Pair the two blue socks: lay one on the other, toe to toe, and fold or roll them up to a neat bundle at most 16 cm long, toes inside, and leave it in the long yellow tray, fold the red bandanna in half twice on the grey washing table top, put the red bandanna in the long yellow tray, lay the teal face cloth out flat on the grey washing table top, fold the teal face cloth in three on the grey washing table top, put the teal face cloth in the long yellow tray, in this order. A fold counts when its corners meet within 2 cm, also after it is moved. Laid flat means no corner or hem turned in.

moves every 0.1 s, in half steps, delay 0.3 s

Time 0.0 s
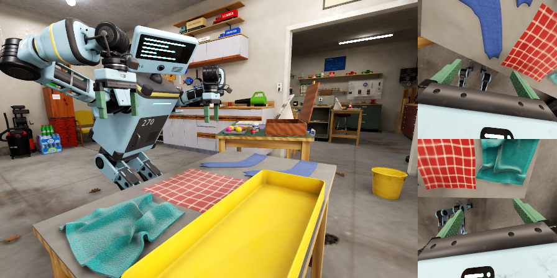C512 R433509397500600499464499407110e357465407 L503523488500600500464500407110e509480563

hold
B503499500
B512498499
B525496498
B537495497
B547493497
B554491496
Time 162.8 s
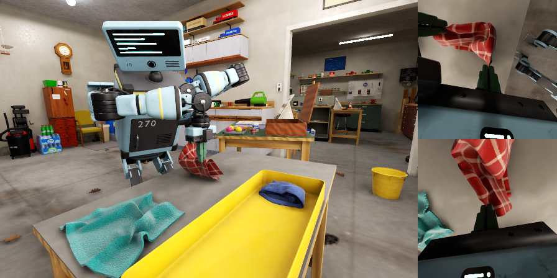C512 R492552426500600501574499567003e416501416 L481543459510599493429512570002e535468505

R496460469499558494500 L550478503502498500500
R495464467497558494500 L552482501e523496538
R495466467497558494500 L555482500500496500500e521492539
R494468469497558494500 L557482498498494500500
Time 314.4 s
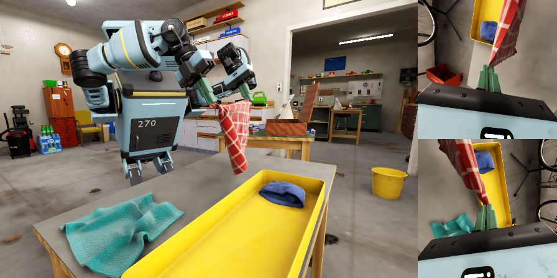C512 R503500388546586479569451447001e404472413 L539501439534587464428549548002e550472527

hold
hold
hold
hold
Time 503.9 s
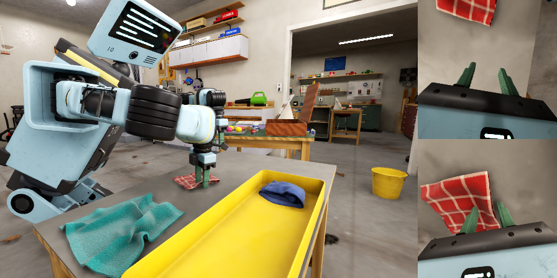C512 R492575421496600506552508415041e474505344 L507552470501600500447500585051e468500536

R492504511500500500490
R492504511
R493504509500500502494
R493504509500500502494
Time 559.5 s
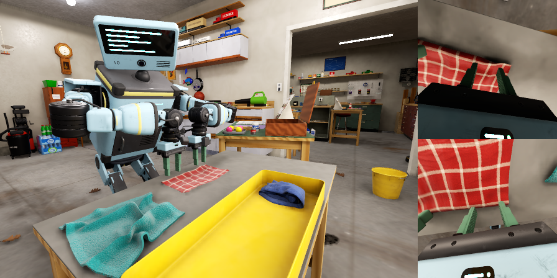C512 R463567434498600502448500414044e400510390 L488568466499600502555499584044e524516533

R531492452521426507500 L528492445515420506500
R531494450522426505494 L528494445516418504494
R531498452524426501500 L528498445518418502500
R529500452526428500500 L528502445518420501500
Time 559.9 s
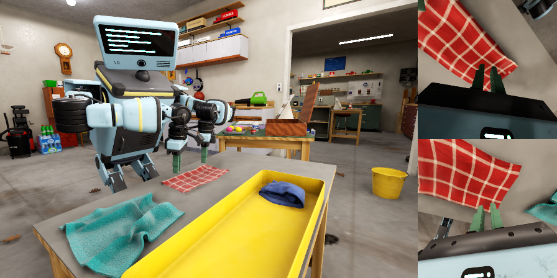C512 R469563425489599511494510401014e403507391 L494564455491599508505493600014e522515525

R527504451526430500500 L528506447520424501500e465486445
R526506457524436499500 L525506453518432499500
R521504469518454499500 L519504464514450498500
R513504480512470498503 L511504477508468499503
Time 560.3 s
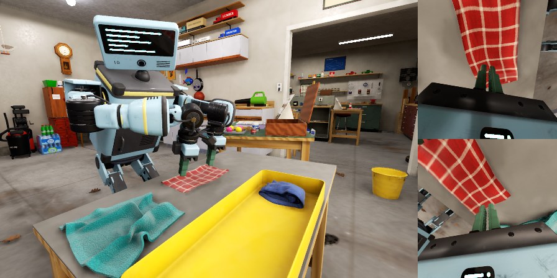C512 R475563414478595520545528415007e409507395 L500564443483598514447479582007e516514514

R506502489506484497503 L506502489504482499503
R503500494 L503500494502492500503
R502500498500498500497 L502500498500498500503
L502500500500500500503
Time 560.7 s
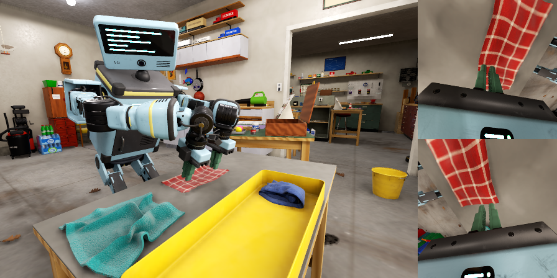C512 R479563408472593525569538438010e418508401 L503565437478596516423472558007e509512504

L502500500500500500497
L500500500
hold
hold
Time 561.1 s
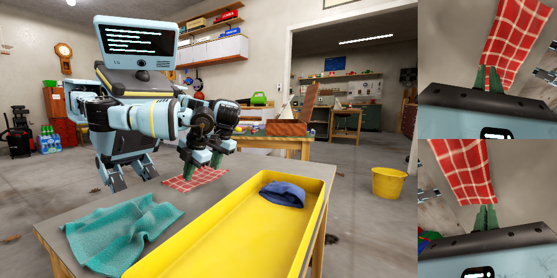C512 R479563408472593525570538439003e418508402 L504565436477596517422472556004e508512503

R498506500 L498508500
R498514500500498500500 L494514497
R498526500500496500500 L493524495
R498532500500496500500 L491532493502500502500
R498532500500496500500 L491534495
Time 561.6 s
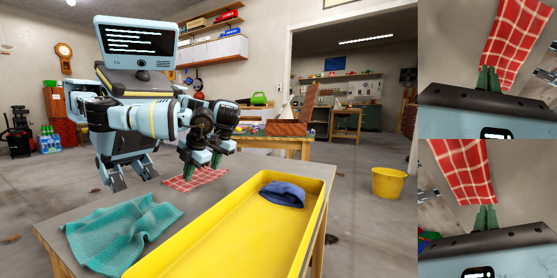C512 R479564408472593525570538439003e418508402 L503566436477596517422472556004e508512504

R498530500e502506502 L492530497
R498524500 L498524498
R500518500 L500518498
R500514500 L500512500
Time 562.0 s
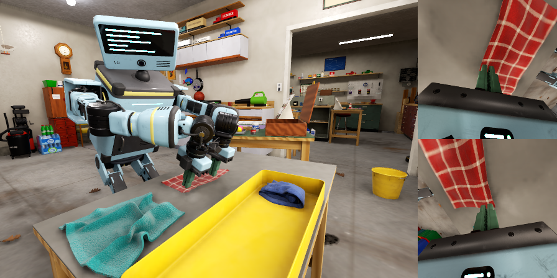C512 R479571408471593524571538441003e419511403 L502572435476596517422471556004e505515502

R500508500 L500508500
R500506500
hold
hold
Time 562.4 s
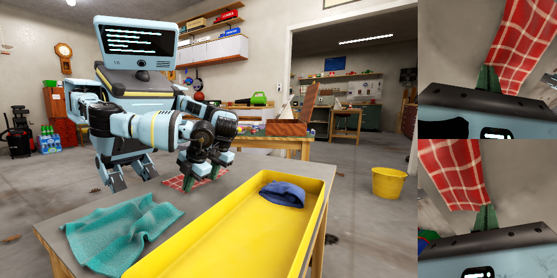C512 R479574408471593524572538441003e419512404 L501576435477596517422471556003e504517501

hold
R500504498
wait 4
R498504502 L498504502
R495502503 L495504505
R493502505 L493504507
R491502505 L491502507
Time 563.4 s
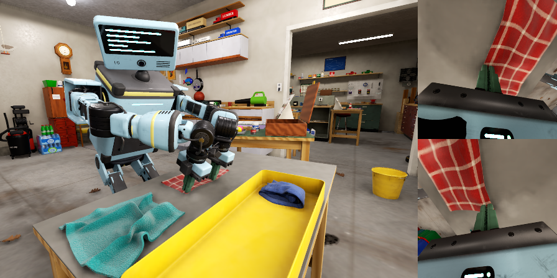C512 R479574408471593524572538441003e419512404 L501576435477596517422471556003e504517501

R491502505 L489502507
R493502505 L491502507
R493500505 L493502507
R491500505 L493502507
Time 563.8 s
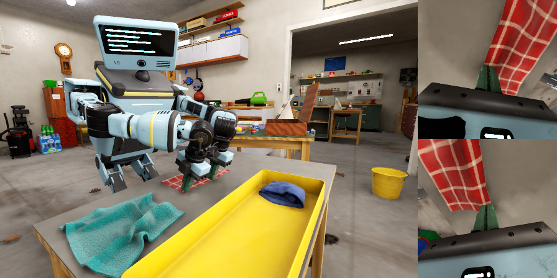C512 R477574408471593524572538441003e418512402 L500576436477596517422471556004e505518502

R493500505 L493502505
L495500503
hold
hold
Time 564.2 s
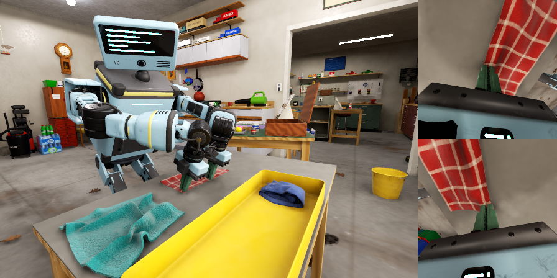C512 R476574409471593524572538441003e416513401 L498576437477596517422471556004e507518504

hold
R500502500 L500492500498500498500
L498480502497502495497
L494466501491502493503
L486458502488500488495
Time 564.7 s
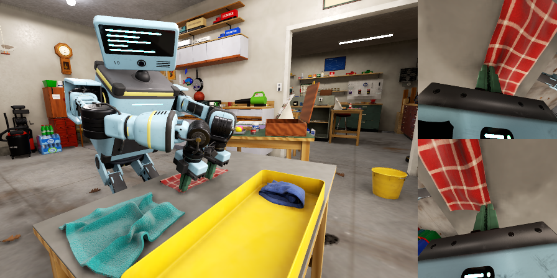C512 R475574410471593524572538441003e415513401 L498576437477596517422471556004e507519504

L465462503480498483500
L441474504473498480500
L424484506465500479500
L417490504462500481500
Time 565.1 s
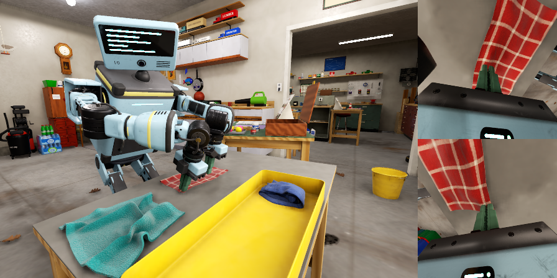C512 R475574410471593524572538441003e415513401 L496569438483598512421479558002e510517508

L416494496464498481500e499508504
L417498486466498483500
L425504473469500488500
L433512462473500492500
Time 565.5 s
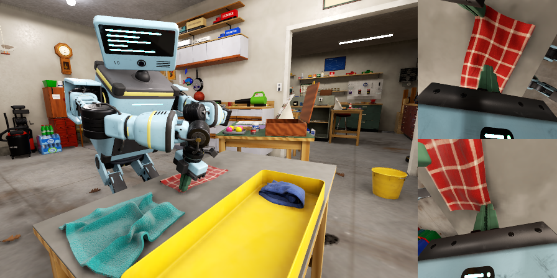C512 R475574410471593524572538441003e415513401 L481565438499599487419507559000e515519514

L441518459477500495500
L451520461480500495500
L466524471486500496500
L480526481492500499500
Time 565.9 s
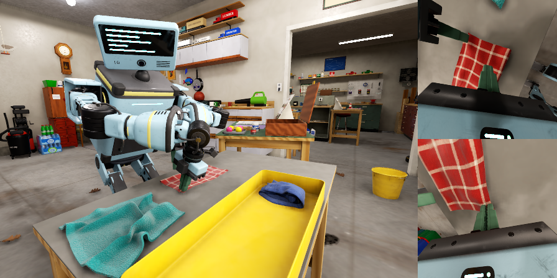C512 R475574410471593524572538441003e415513401 L465565433509593464421528554000e510522510

L493528491496500499500
L499526494
L499520496
L498514498
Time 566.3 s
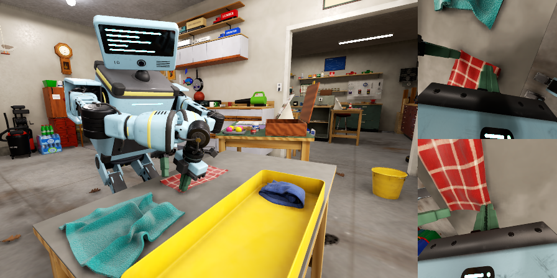C512 R475574410471593524572538441003e415513401 L457570426512588455422536550000e505526506

hold
hold
hold
hold
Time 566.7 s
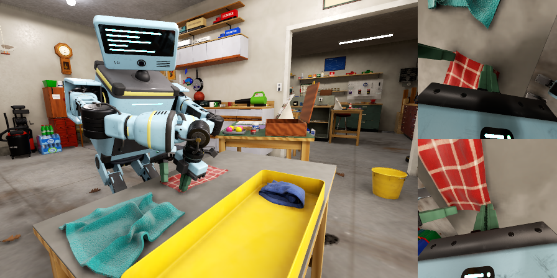C512 R475574410471593524572538441003e415513401 L457575425512588454422537550000e503528506

hold
hold
R500504500 L502504500
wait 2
R498504502
R493504505
R491504505
R491502505
R491502505
R491502507
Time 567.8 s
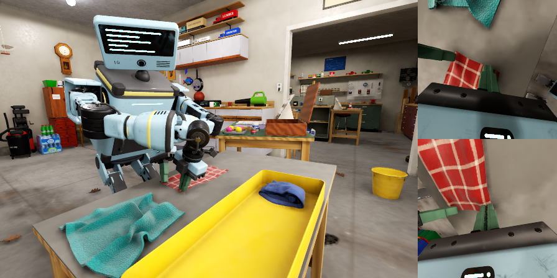C512 R475574410471593524572537441003e415513400 L457575425512588454422537550000e503529506

R491502507
R493500505
R494500503
R496502501
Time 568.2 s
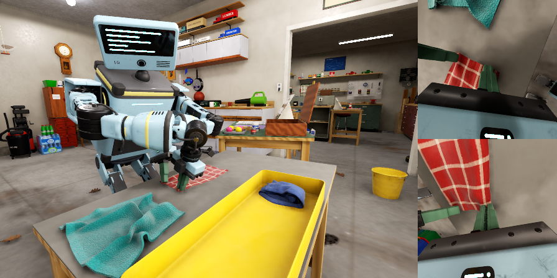C512 R473574411471593524572537441003e413513399 L457575425512588454422537550000e503529506

hold
hold
R500498500498498500500
R499494496497498495495
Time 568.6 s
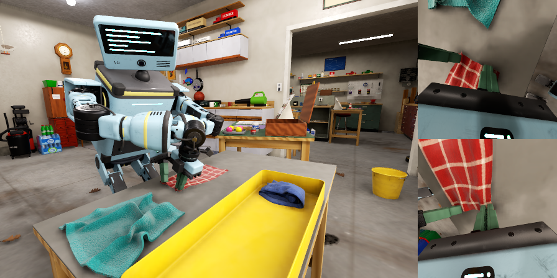C512 R472574412471593524572537441003e412513398 L457575425512588454422537550000e503529506

R491490489490500488500
R484488482484500482500
R481496477481500477500 L500506500
R481502477479500475500
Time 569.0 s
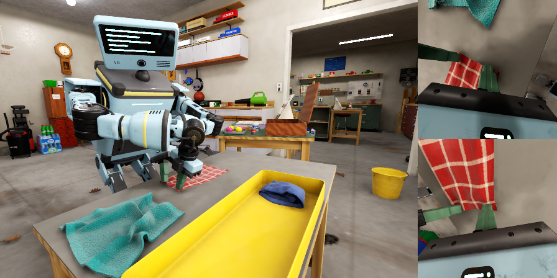C512 R472573412473594521573534441000e411513397 L457575425512588454422537550000e503529506

R484506484485500480500
R489506490492500487500
R497504495495500493500
R498502498
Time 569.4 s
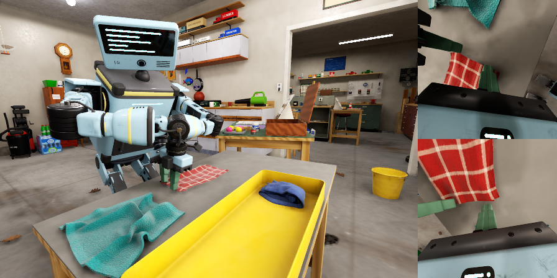C512 R468572407490599507577512437000e399511390 L457575425512588454422537550000e503529506

hold
hold
hold
R504502501498500500500
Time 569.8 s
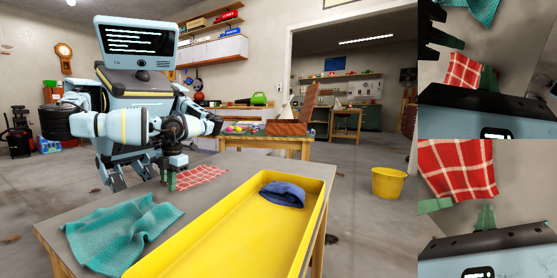C512 R467573406494600504577507437000e395511388 L457575425512588454422537550000e503529506

R510502499494500497500
R514504500492498497500
R516506500493498495500
R514508500493500495500
R512508502
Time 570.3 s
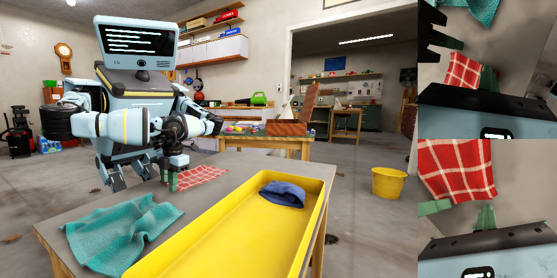C512 R468573406496600501578504437000e395511388 L457575425512588454422537550000e503529506

R508506503
R504504501
hold
hold
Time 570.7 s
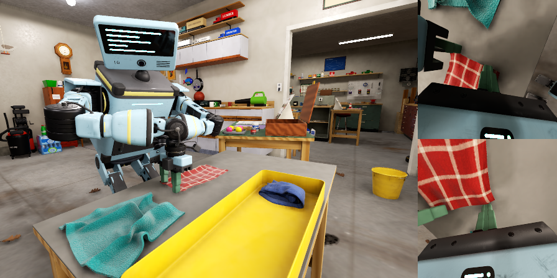C512 R471575407498600497578500437000e397512389 L457575425512588454422537550000e503529506

R500504500
R500506500
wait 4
R500508500
hold
hold
L500504500
L498504502
R500506500 L495504505
L491506507
L491506507
L489506509
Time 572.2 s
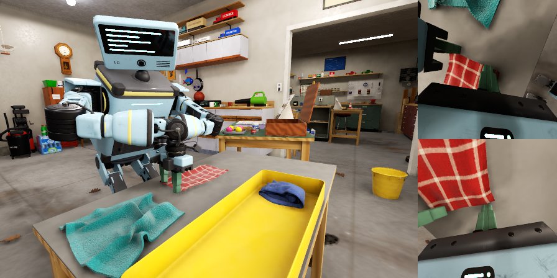C512 R471575407498600497578500437000e398512390 L456575425512588454422537550000e503529506

L491508509
L491508509
L491508507
hold
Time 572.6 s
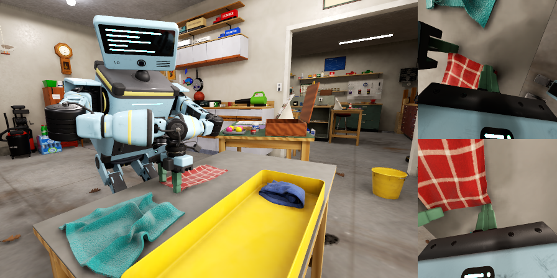C512 R471575407498600497578500437000e398512390 L454575427512588453422537550000e503529506

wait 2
R500504498 L498506502
R499502496 L498504502
R495496493 L500498502
R493490489 L499492504504500503500
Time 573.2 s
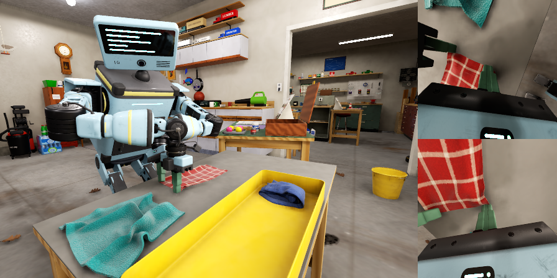C512 R471575407498600497578500437000e398512390 L453575427512588453422538550000e503530506

R490484484 L501482508
R489482480 L502474514
R487478478502502498500 L503470521
R489478478 L505470523
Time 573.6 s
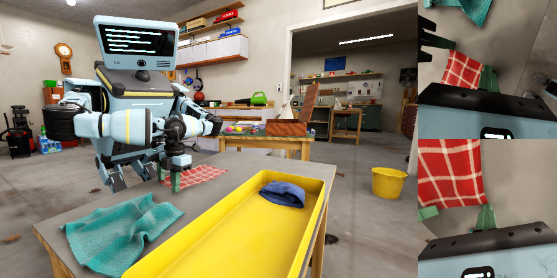C512 R470574405498600497578500437000e397512389 L453573428511588455421536550000e503529505

R491484481502500498500 L505476519
R495490489 L504486513
R497494494502500500500 L501492506
hold
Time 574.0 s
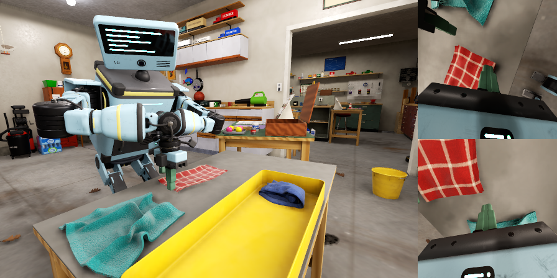C512 R467569400499600499577500437000e393510387 L454567432511588455421536550000e505527507

hold
hold
R498498502500504500510 L511498508505508497510
R495496503500510500500 L524496517509520495500
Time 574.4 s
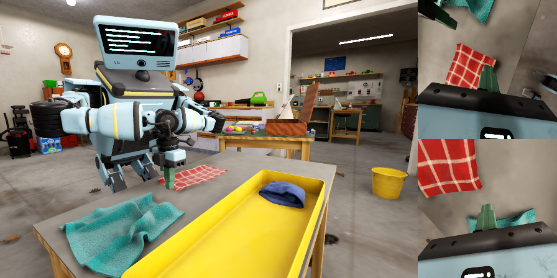C512 R467568399499600500578500437000e391509386 L454566433511588455421536550000e506526508

R493490507500520500500 L544492528517532492500
R491486509500526500507 L559488539524544489507
R488484510500530500500 L568486546528552488500
R486484514500534500508 L573486544528556488508e541446540
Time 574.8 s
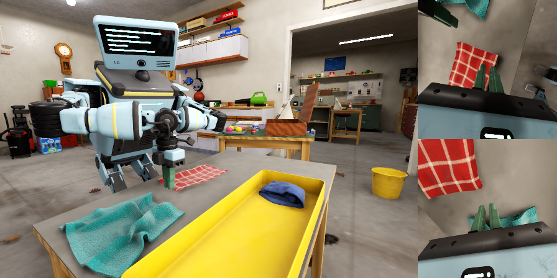C512 R466567400499600500574500433010e391509386 L457565436509590458428535560010e508525509

R488486529498542498500 L572488532528562490500
R490488545499550496509e494496497 L568492518527566494509
R491492565499560494500 L565498499526570500500
R493492580497566492508 L562500487523574505508
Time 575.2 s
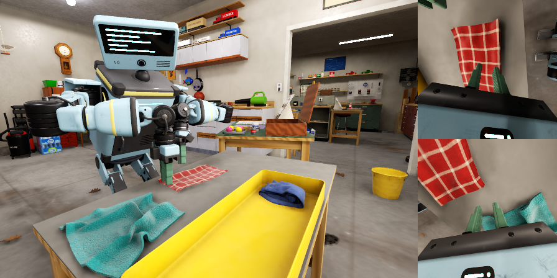C512 R463564403500600500555500417025e389508386 L473562445504597475460525588025e518515518

R494494586497568492500 L559500480521574507500
R497496582497568492504 L553500481519570507504
R506498576497562492500e538508515 L539504481516558504500
R516500571499552492500 L523506483512546504500
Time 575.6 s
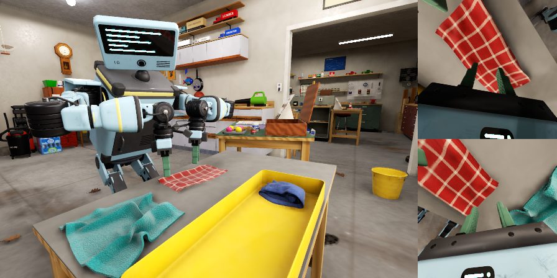C512 R462562418505600497513496401042e389509386 L487562445494600494511507599042e520509520

R523504564501544494500 L510508485505532505500
R528508558501540494500 L500510488501524504500
R532508557499538494500 L494512487501520504500
R532506557499536494504 L494510487501518504503
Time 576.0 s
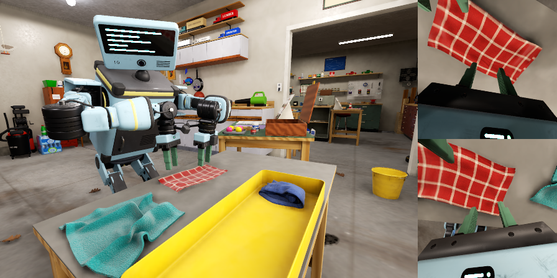C512 R463562434509599493470496405046e397511389 L494562441490599508549498587046e516507512

R531506555501534494500 L494510487501518504500
R527506550501532494500e546506535 L493508489502516502500
R521506537501524496500e535502527 L495506491500512502500
R513502524501514496500e520504517 L499504494500508502500
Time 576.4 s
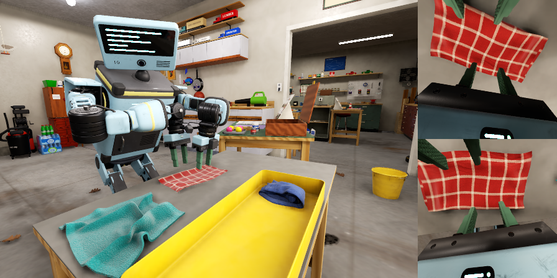C512 R470563446511599490445497417050e409515397 L493564439487599511562499579049e513508509

R506502513500506498500
hold
R502500500500502500500
hold
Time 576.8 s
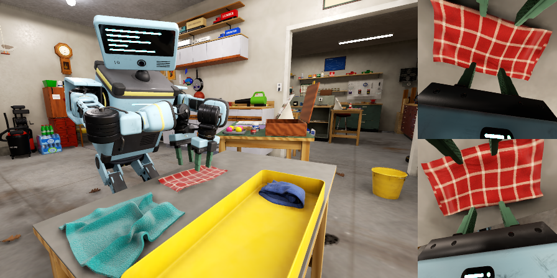C512 R474564454512599488432499426050e416516403 L492566437487598513568500573049e511509506

hold
hold
R503506496497498495500 L498508502
R509512491491498491500 L498516502502500502500
R514520488486500486500 L497528504
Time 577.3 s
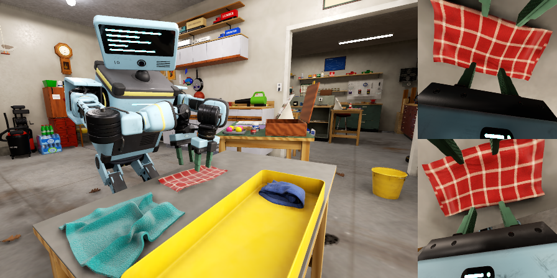C512 R474564454512599488432499427050e417517403 L492566437487598513568500573049e511509506

R518526484482500481500 L495536505504500503500
R516528486484500484500 L495536505e496510499
R512526488488500486500 L498528502502500502500e496506497
R507524493 L500518500
